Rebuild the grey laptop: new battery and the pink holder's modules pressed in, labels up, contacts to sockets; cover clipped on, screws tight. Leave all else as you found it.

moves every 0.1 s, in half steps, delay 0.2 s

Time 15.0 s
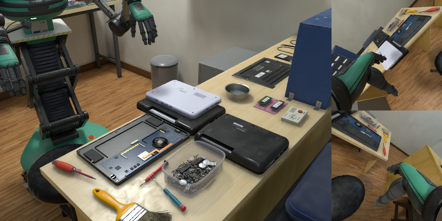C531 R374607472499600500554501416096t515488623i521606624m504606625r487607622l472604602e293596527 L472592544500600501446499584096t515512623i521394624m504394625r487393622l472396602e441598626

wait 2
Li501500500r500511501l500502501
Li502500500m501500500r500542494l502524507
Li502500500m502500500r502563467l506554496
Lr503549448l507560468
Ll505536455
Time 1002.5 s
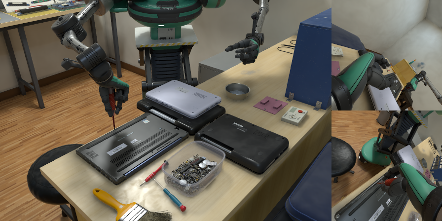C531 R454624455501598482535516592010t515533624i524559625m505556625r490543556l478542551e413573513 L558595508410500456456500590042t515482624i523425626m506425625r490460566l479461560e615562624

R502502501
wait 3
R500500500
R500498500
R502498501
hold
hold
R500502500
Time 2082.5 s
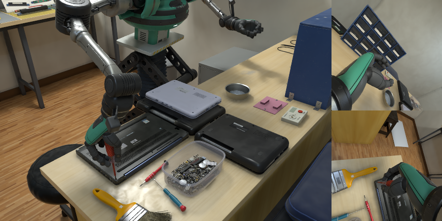C531 R462625396525596509403525507009t516532624i524558625m506556624r490544556l478542550e434549461 L590595575479500402402500521042t515482624i523425626m506425625r490460566l479461560e535562691

hold
Rt502522492
R502512501500502500500
R502512501500516500500
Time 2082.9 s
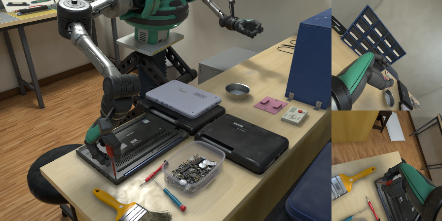C531 R462625396526596507405525517009t516533624i524558625m506556624r490544556l478542550e435551461 L590595575479500402402500521042t515482624i523425626m506425625r490460566l479461560e535562691

R500512503502528501500
R502512501503522500500
hold
hold
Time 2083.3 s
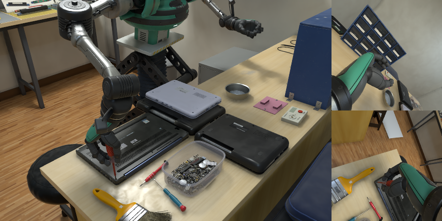C531 R462625396526596503407525527009t516532624i524558625m506556624r490544556l478542550e435552461 L590595575479500402402500521042t515482624i523425626m506425625r490460566l479461560e535562691

R502512501500516500500
R503510503500530500500
R502510501502524501500
hold
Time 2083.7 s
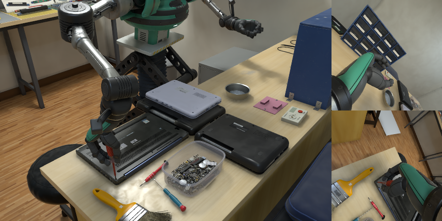C531 R462625396527596501409525534009t516532624i524558625m506556624r490544556l478542550e436554461 L590594575479500402402500521042t515482624i523425626m506425625r490460566l479461560e535562691

hold
R500500500
R500492500t501520493i497489496m500495498
R500486500i497490496
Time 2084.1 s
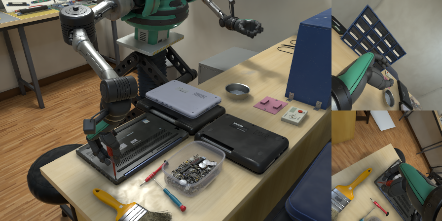C531 R462625397526596499413524544009t516532624i524558625m506556624r490544556l478542550e437555461 L590595575479500402402500521042t515482624i523425626m506425625r490460566l479461560e535562691

R500484500t501519494
R502488501m500495498
Rt501518494i498490497
hold
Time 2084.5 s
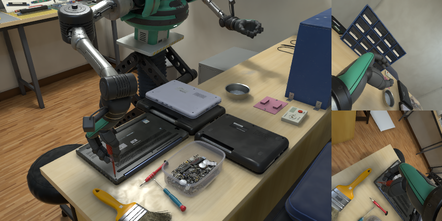C531 R462623396526597499413524544010t516532624i523558625m506556625r490544556l478542550e436554461 L590594574478500402402500522042t515482624i523425626m506425625r490460566l479461560e535562691

hold
R498500499498454499500
R500500497498408499500
R501500496500388500500t500518494
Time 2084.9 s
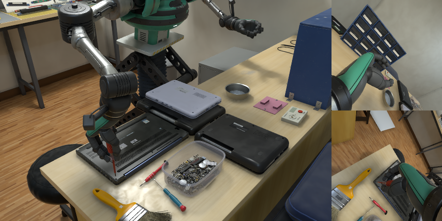C531 R462622396527596500412524541010t516532624i523559626m506556625r490544556l478542550e436554461 L590594575479500402402500521042t515482624i523425626m506425625r490460566l479461560e535562691

R502500494500386500500
R502502494497386500500
R504500495497388500500
R504500495498388499500
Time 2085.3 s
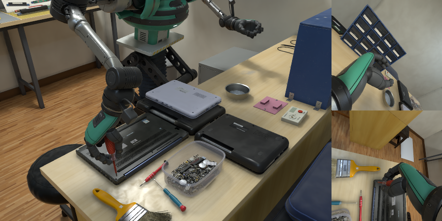C531 R462622396519596519410525464010t516532624i523558626m506556625r490544556l478542550e433540462 L590594575479500402402500521042t515482624i523425626m506425625r490460566l479461560e535562691

R504498495498386499500
R505498497497386497500
R504500498497388497500
R504500498498394499500
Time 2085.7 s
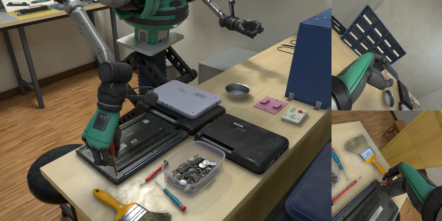C531 R462623395499596527466525409010t516532624i523558626m506556625r490544556l478542550e431527466 L590594575479500402402500521042t515482624i523425626m506425625r490460566l479461560e535562691

R504500498498400499500e470516515
R504500498497430497500
R503500500498468499500
hold
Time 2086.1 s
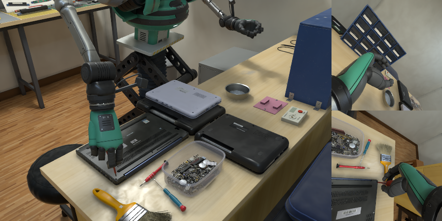C531 R463623394482596519537525410010t516532624i523558626m506556625r490544556l478542550e427525469 L590594575478500402402500522042t515482624i523425626m506425625r490460566l479461560e535562691

hold
R500504497
R498508496
R498508496
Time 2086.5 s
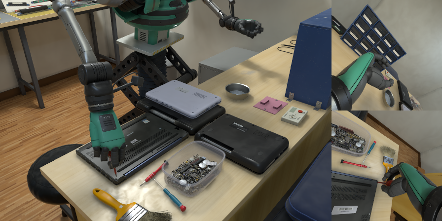C531 R463623394480596517543525413010t516532624i523558626m506556625r490544556l478542550e426527470 L590595575478500402402500522042t515482624i523425626m506425625r490460566l479461560e535562691

hold
R500502500
R500504500
hold
hold
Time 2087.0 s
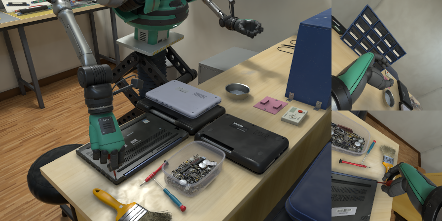C531 R462624394480596517543524413010t516532624i523558626m506556625r490544556l478542550e426528469 L590594575479500402402500521042t515482624i523425626m506425625r490460566l479461560e535562691

R502504501
hold
R500504503t499517494i499491496
hold
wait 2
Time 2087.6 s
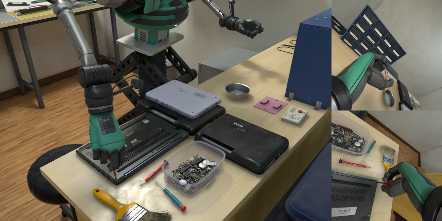C531 R462624394480597517543524413010t515532624i524558625m506556625r490544556l478542550e426528469 L590595575479500402402500521042t515482624i523425626m506425625r490460566l479461560e535562691

R502500501
R502498501
R502498501
R500498503
R500500503
R502502501
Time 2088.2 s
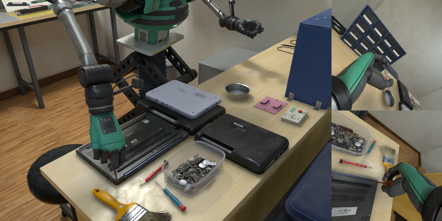C531 R463624394480596518543525413010t515532624i524558625m506556625r490544556l478542550e426528469 L590595575479500402402500521042t515482624i523425626m506425625r490460566l479461560e535562691

R500502500
R500502500
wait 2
R500500500
hold
R498498499
hold
R498500496
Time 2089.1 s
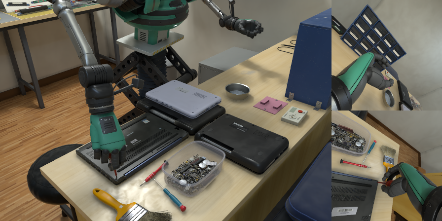C531 R463624394480596518543525413010t515532624i524558625m506556625r490544556l478542550e426528469 L590595575479500402402500521042t515482624i523425626m506425625r490460566l479461560e535562691

R500502497
hold
hold
R498504499t501518494i498492497m500495497
R500504497
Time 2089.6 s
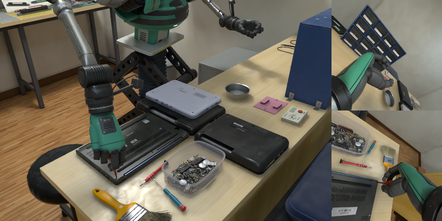C531 R463624394480596518543525413010t515532624i524558625m506556625r490544556l478542550e426528469 L590595575479500402402500521042t515482624i523425626m506425625r490460566l479461560e535562691

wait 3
R498500499
R498498499
R498498496
hold
R500502497
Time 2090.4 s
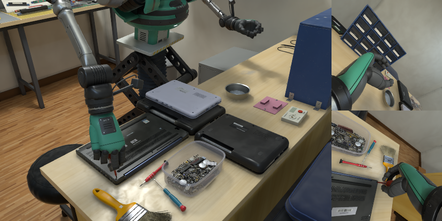C531 R463624394480596518543525413010t516532624i524558625m506556624r490544556l478542550e426528469 L590595575479500402402500521042t515482624i523425626m506425625r490460566l479461560e535562691

hold
R500502500
hold
hold
R500494500
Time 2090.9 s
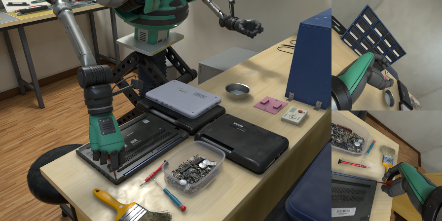C531 R462624393480596518543525413010t516532624i524558625m506556624r490544556l478542550e426528469 L590595575479500402402500521042t515482624i523425626m506425625r490460566l479461560e535562691

R499488502
R500488503
R501494506497500500500
R501500506
R501502506
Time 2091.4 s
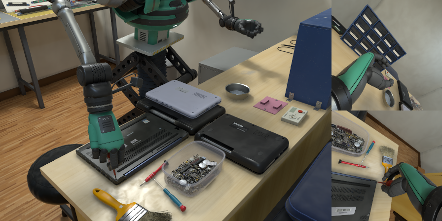C531 R462623393480596518543525413010t516532624i524558625m506556625r490544556l478542550e426527470 L590594575479500402402500521042t515482624i523425626m506425625r490460566l479461560e535562691

R500500503499500502500
hold
hold
R502500501
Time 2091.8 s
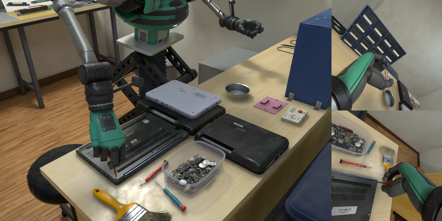C531 R462623394480597516543523413010t516532624i524558625m506556625r490544556l478542550e426526470 L590594575479500402402500521042t515482624i523425626m506425625r490460566l479461560e535562691

hold
hold
R500504500
R500508500
R500508500
